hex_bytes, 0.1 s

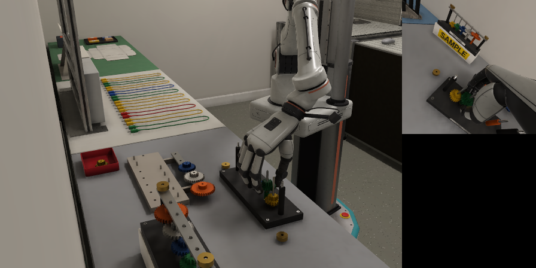R 162 582 981, -3 100 0, -89 -3 -45, 40, tips 21 36 177, 30 99 178, 5 97 178, -18 93 173, -40 95 155. Base. Camera 1452, -1 40 92, 100 3 0

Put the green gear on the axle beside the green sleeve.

8027FE837800800800B8A7FF7D98068058278067FE81880C800800800800800800800800800
